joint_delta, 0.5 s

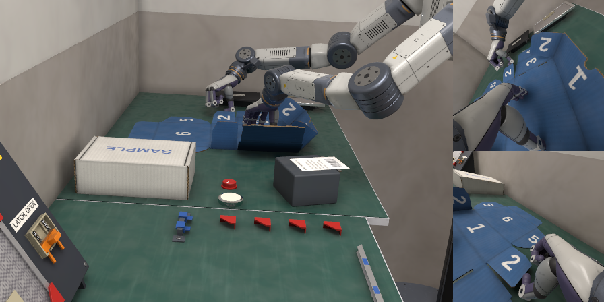R joints 39 20 -5 42 67 -60 -47, 679 -283 17, -1 38 -92, 90 41 16, 9, tips 14 18 106, 21 42 64, 6 44 75, -10 40 66, -22 39 60. L joints 47 15 -71 77 59 -47 -17, 532 -66 16, 2 -2 -100, -36 93 -3, 96, tips 16 9 123, 21 -106 124, 4 -104 126, -13 -107 122, -28 -104 102. Torso joints 771. Camera 615 1524 520, 2 -94 -33, -100 -3 5

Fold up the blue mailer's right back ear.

R475505463632429486629501t503500500i499500501m500500500r500500500l500500500 L502494495483504490496500t499499500i500500500m500503501r500500500l500501500
